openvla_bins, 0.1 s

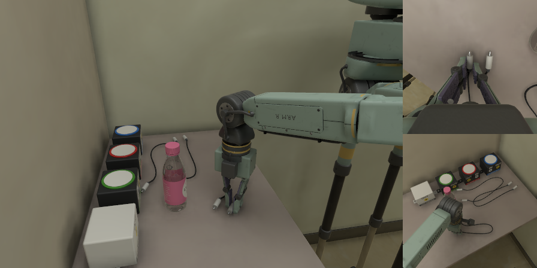R 80 168 676, 1 90 43, -89 -18 41, 11. Base. Camera 464, -1 -90 -43

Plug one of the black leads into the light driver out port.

128 125 127 128 128 128 1 128 128 128
